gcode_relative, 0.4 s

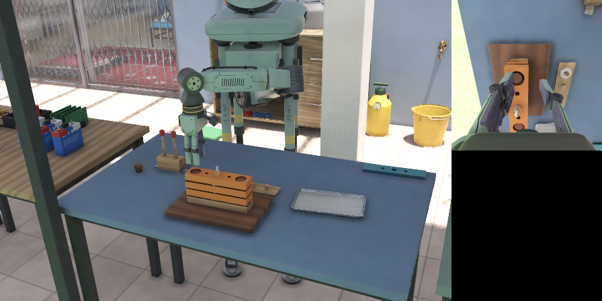R 736 -93 171, 0 0 -100, -98 22 0, 46. Base. Camera 2087 331 826, -88 -22 -42, -21 98 -6

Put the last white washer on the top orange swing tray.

G91 G1 X-82.3 Y38.2 Z-9.0 A0.0 B-0.3 C-1.0 S54.4
